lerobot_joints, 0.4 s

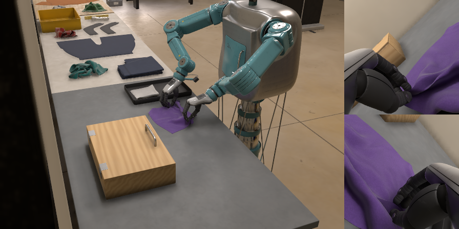R joints 71 31 -107 112 18 -68 92, 428 -76 864, 2 0 -100, 98 20 2, 11, tips 16 36 122, 21 60 124, 4 64 124. L joints 76 33 -125 124 -6 -89 119, 411 126 888, 34 0 -94, -94 0 -34, 0, tips 15 -43 122, 21 -55 124, 4 -54 124. Torso joints 372. Base. Camera 1010 1498 1736, -31 -82 -48, -94 35 0
{"right_j1.pos": 71.3, "right_j2.pos": 31.2, "right_j3.pos": -107.4, "right_j4.pos": 112.0, "right_j5.pos": 18.4, "right_j6.pos": -68.1, "right_j7.pos": 91.5, "right_grip.pos": 12, "right_thumb_x.pos": 15.9, "right_thumb_y.pos": 36.0, "right_thumb_z.pos": 121.9, "right_index_x.pos": 21.1, "right_index_y.pos": 60.4, "right_index_z.pos": 123.6, "right_middle_x.pos": 3.8, "right_middle_y.pos": 64.5, "right_middle_z.pos": 123.9, "left_j1.pos": 75.8, "left_j2.pos": 32.7, "left_j3.pos": -125.2, "left_j4.pos": 124.2, "left_j5.pos": -5.8, "left_j6.pos": -89.0, "left_j7.pos": 119.2, "left_grip.pos": 0, "left_thumb_x.pos": 14.9, "left_thumb_y.pos": -42.6, "left_thumb_z.pos": 122.4, "left_index_x.pos": 21.3, "left_index_y.pos": -55.2, "left_index_z.pos": 124.3, "left_middle_x.pos": 4.0, "left_middle_y.pos": -54.4, "left_middle_z.pos": 124.0, "t1.pos": 371.9, "forward.pos": 0.0, "left.pos": 0.0, "turn_left.pos": 0.0}

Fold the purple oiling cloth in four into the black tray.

{"right_j1.pos": 71.3, "right_j2.pos": 31.2, "right_j3.pos": -107.4, "right_j4.pos": 112.0, "right_j5.pos": 18.4, "right_j6.pos": -68.1, "right_j7.pos": 91.6, "right_grip.pos": 24, "right_thumb_x.pos": 14.7, "right_thumb_y.pos": 27.5, "right_thumb_z.pos": 124.4, "right_index_x.pos": 21.1, "right_index_y.pos": 65.3, "right_index_z.pos": 124.9, "right_middle_x.pos": 3.8, "right_middle_y.pos": 65.5, "right_middle_z.pos": 124.9, "left_j1.pos": 75.8, "left_j2.pos": 32.7, "left_j3.pos": -125.2, "left_j4.pos": 124.2, "left_j5.pos": -5.8, "left_j6.pos": -89.0, "left_j7.pos": 119.2, "left_grip.pos": 0, "left_thumb_x.pos": 16.8, "left_thumb_y.pos": -54.6, "left_thumb_z.pos": 117.5, "left_index_x.pos": 20.2, "left_index_y.pos": -46.1, "left_index_z.pos": 120.7, "left_middle_x.pos": 4.2, "left_middle_y.pos": -51.4, "left_middle_z.pos": 122.5, "t1.pos": 371.8, "forward.pos": 0.0, "left.pos": 0.0, "turn_left.pos": 0.0}
